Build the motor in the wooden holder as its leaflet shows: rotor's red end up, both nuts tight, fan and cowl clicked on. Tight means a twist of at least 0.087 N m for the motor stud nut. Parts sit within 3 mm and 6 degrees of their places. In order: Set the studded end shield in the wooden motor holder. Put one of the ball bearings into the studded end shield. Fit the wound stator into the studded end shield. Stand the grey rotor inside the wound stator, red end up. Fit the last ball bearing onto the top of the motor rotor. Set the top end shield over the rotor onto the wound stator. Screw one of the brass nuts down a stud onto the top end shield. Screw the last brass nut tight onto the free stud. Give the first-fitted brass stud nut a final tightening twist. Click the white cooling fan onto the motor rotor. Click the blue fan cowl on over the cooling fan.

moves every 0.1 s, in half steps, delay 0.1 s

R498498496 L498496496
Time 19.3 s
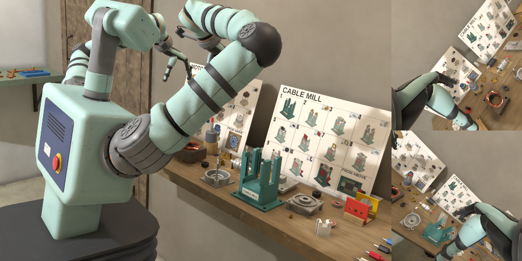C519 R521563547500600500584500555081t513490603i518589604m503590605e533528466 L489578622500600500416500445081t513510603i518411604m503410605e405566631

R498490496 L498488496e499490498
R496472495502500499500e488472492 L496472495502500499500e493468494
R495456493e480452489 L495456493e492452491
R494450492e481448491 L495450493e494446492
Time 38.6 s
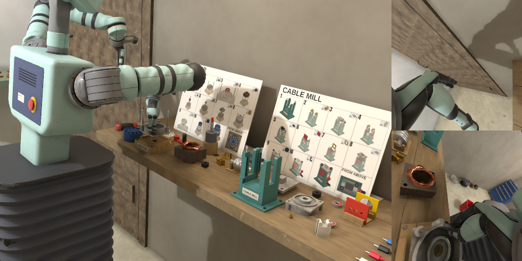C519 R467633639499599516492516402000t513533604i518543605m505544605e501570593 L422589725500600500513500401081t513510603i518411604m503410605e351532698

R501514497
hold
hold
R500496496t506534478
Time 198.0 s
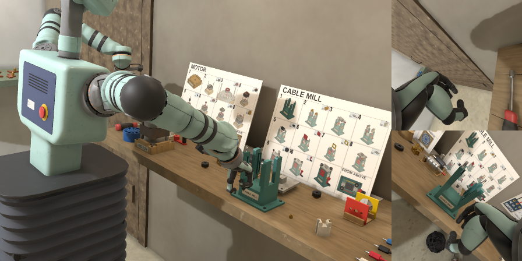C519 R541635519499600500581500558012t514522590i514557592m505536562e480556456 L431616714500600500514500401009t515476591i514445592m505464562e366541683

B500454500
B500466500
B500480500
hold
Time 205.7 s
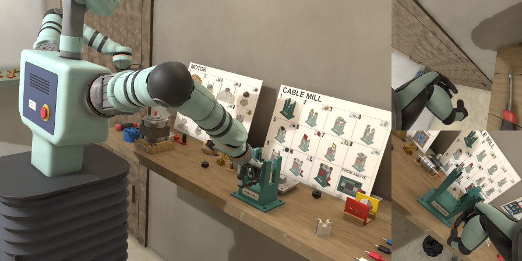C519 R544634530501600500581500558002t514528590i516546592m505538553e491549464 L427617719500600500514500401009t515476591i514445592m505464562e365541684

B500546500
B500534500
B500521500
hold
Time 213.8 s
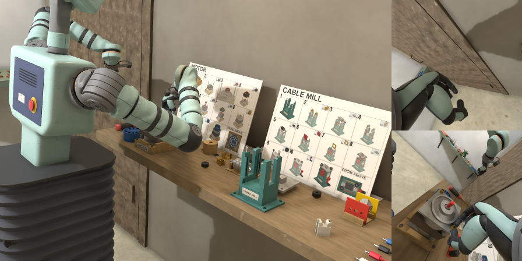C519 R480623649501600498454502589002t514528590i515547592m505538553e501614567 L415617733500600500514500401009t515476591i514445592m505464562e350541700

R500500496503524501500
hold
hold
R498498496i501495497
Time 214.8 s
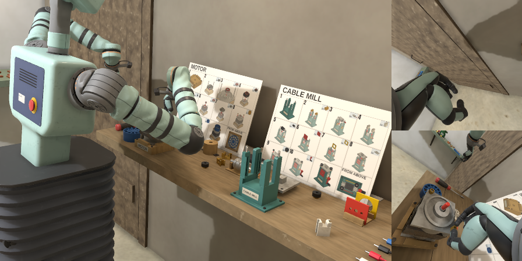C519 R480623649500600499467501594004t514527590i515548592m505538553e502614565 L415617733500600500514500401009t515476591i514445592m505464562e350541700

R497494499501386502500t500498500m500499505
R497494499501386502500m500498506
R497494497501386502500m500499506e498418568
R497494497500386500500t501500500m500500505
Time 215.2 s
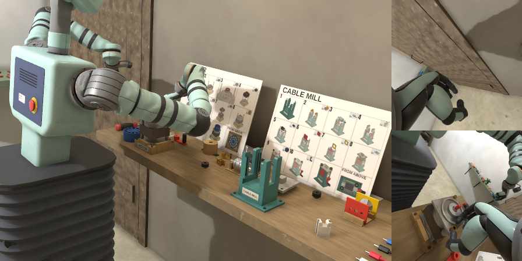C519 R480623649500600499407501537009t514524590i514555592m505536557e506600574 L415617733500600500514500401009t515476591i514445592m505464562e350541700

R497496497500388500500
R498496494500388500500
R498496494502386499500m500500501
R498496494502386499500
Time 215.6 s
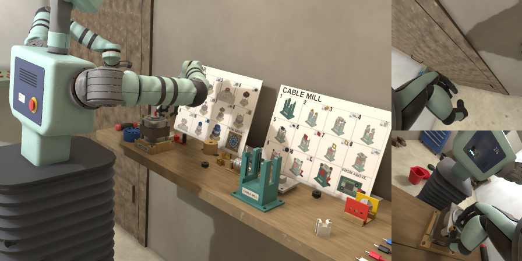C519 R479622649500600500412499453009t515524590i514555592m505536561e502580590 L415617733500600500514500401009t515476591i514445592m505464562e350541700

R500496494501386497500
R501496493501386497500
R501496493499386498500e458446529
R501496493498386496500
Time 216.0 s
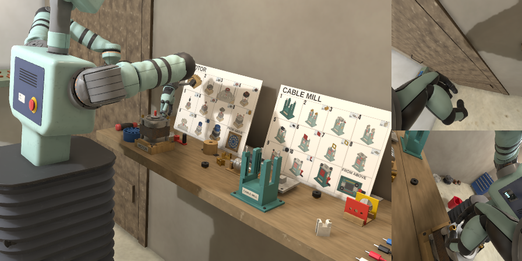C519 R479622648499600501478500402009t515524590i514555592m505536562e491562602 L415617733500600500514500401009t515476591i514445592m505464562e350541700

R502498495501384497500
R502498495502386499500
R502498495500386500500e509462481
R503498497499386498500
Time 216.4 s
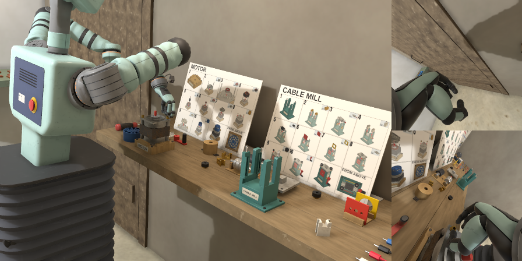C519 R480622648500600500560501420009t515524590i514555592m505536562e488552602 L415617733500600500514500401009t515476591i514445592m505464562e350541700

R501498497502388499500e528474464
R501498497500390500500
R502498499500388500500
R502498499501388502500e553496434
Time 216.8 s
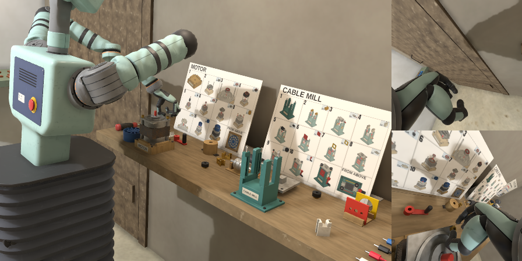C519 R481622648500600500600500495009t515524590i514555592m505536562e494545594 L415617733500600500514500401009t515476591i514445592m505464562e350541700

R501498497501388502500
R501500497501388502500
R502500499501388502500
R502500499501388502500
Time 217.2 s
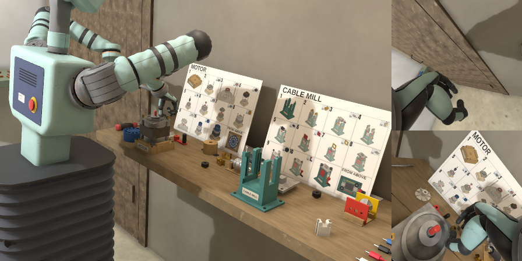C519 R480623648501600499568500573009t515524590i514555592m505536562e505544578 L415617733500600500514500401009t515476591i514445592m505464562e350541700

R502500499502398504500
R503498501503438503500
R503496501503480503500
hold
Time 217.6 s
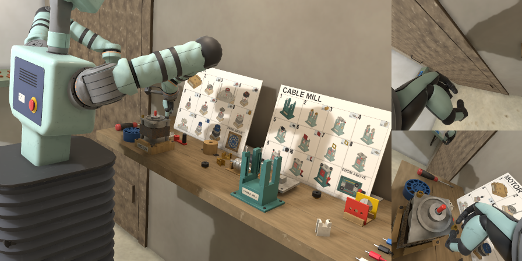C519 R481623648501600500504500600009t515524590i514555592m505536562e511547566 L415617733500600500514500401009t515476591i514445592m505464562e350541700

hold
R499498498500490500500
R499498498500480500500
R500498500500476500500
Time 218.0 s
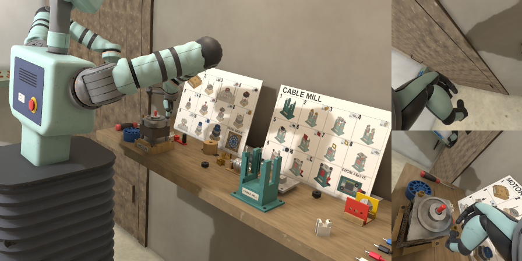C519 R480623649500600500500500600009t515524590i514555592m505536562e511547565 L415617733500600500514500401009t515476591i514445592m505464562e350541700

R500496500500478500500
R499496498500486500500
hold
hold
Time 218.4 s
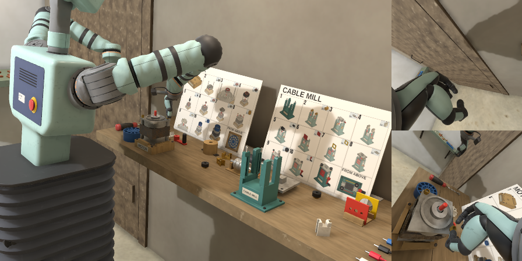C519 R481623649500600500485500599009t515524590i514555592m505536562e511546565 L415617733500600500514500401009t515476591i514445592m505464562e350541700

hold
hold
R498500496
R500500494
hold
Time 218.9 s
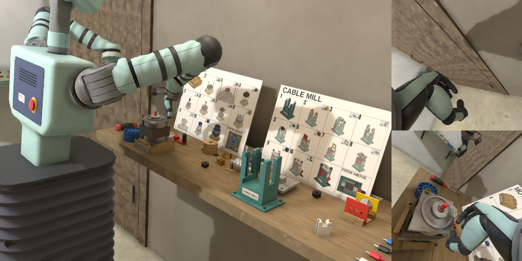C519 R481623649500600500484500599009t515524590i514555592m505536562e511546565 L415617733500600500514500401009t515476591i514445592m505464562e350541700

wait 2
Rt500505500i501495500
hold
Ri501495500
Ri501495500
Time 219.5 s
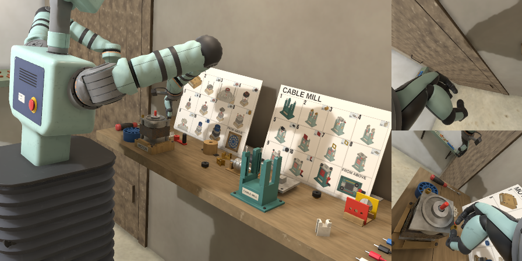C519 R481623649500600500484500599005t515527590i515552592m505536562e511546565 L415617733500600500514500401009t515476591i514445592m505464562e350541700

Rt500499500i500495500
Rt500496500i500495500
Rt500499499i500498498
Rt500504498i501495496m500500498
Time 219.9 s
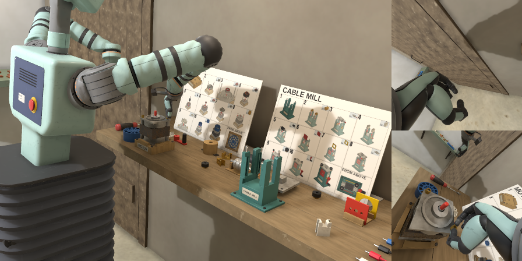C519 R481623649500600500484500599003t515527590i515548593m505536562e511546565 L415617733500600500514500401009t515476591i514445592m505464562e350541700

Rt501508496i502492494m500500497
Rt501508497
R498498494498522501500t501508497i502491495m500500497
R498498494498562501500m500500497
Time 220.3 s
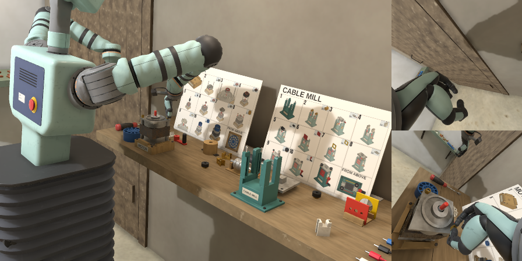C519 R481623649500600500484500599001t515528589i516547591m506536559e511546565 L415617733500600500514500401009t515476591i514445592m505464562e350541700

R498498494500592500500i501490495
R498498494502606499500m500500497
R498498494502610499500
R498498496501610497500
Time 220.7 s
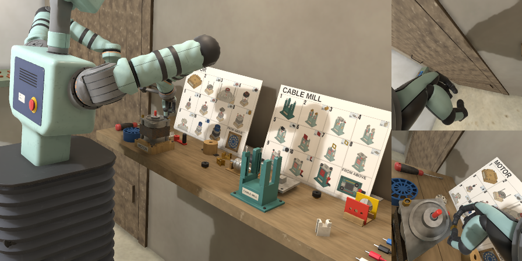C519 R481623648499600499544501590000t514529589i522546592m506536556e508546571 L415616733500600500514500401009t515476591i514445592m505464562e350541700

R498498496501610497500t503507497i495492494m500501498
R498498496501612497500
R498498496499612498500
R497498497499610498500t504508496m500501499
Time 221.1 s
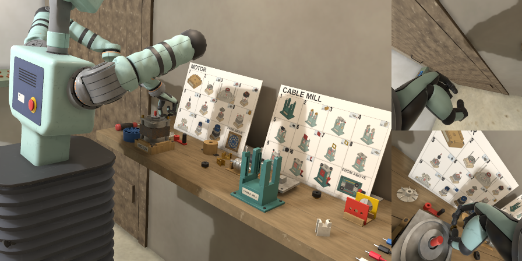C519 R481623648499600500596500528000t513529590i522544591m506537554e498544588 L415617733500600500514500401009t515476591i514445592m505464562e350541700

R497498497500610500500
R497498497500610500500e469538544
R497498497499610498500t505509496i496492494
R498498494500610500500t504510496i496491494
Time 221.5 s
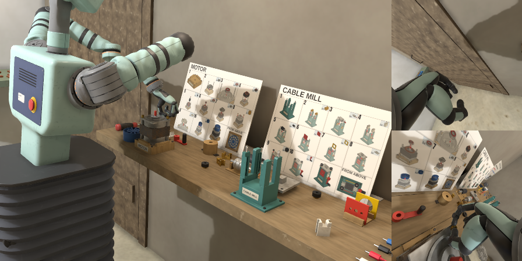C519 R480623648500600500585501448000t514529589i522544591m506538553e490549599 L415617733500600500514500401009t515476591i514445592m505464562e351541700

R495498493500610500500
R489498494500610500500t501508497i500491495
R488498498500608500500
R492498501500608500500e526560489
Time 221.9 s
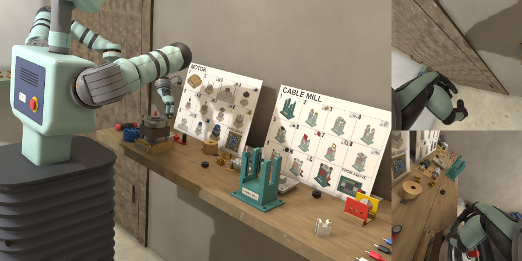C519 R481623648500600500518500402000t519531589i517545592m506538553e488558603 L415617733500600500514500401009t515476591i514445592m505464562e350541700

R494498500500610500500i499490494e540570477
R496498500500610500500t497508496i499489493
R496500502500610500500t496505498i499491495
R495500504500610500500t496504498i500490494
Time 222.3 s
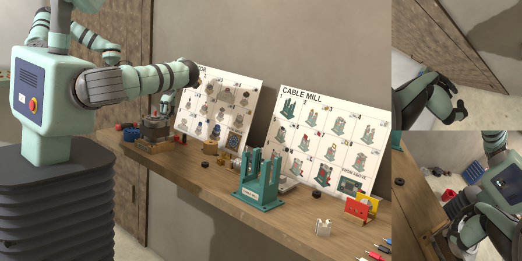C519 R480623648501600500439500420000t520535588i517544592m506538553e497571597 L415616732500600500514500401009t515476591i514445592m505464562e350541700

R498500505500610500500
R500500506501610502500t497505498
R502500506501610502500e517596428
R503500503501610502500
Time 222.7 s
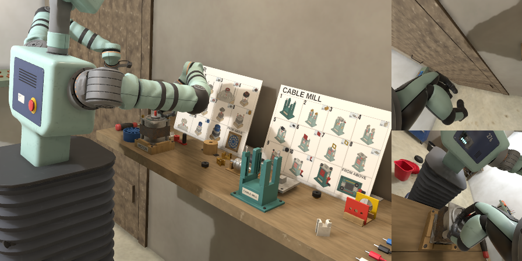C519 R479623648501600499400501491000t519535588i517543591m506538553e505589582 L415616732500600500514500401009t515476591i514445592m505464562e350541700

R505500502502612499500
R507500501502612499500e487572445
R509500501503612501500
R509500501503610501500i501490494
